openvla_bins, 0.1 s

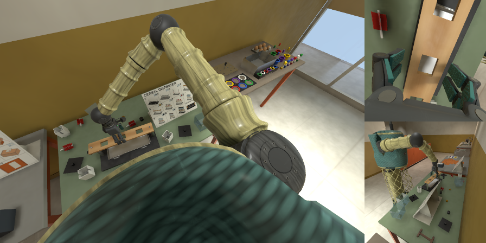R -407 93 806, 1 54 84, 39 77 -50, 91. Base. Head -34 57. Camera 1637, 0 -54 -84

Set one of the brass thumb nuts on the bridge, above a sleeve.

122 112 132 128 141 150 208 128 128 128 128 128
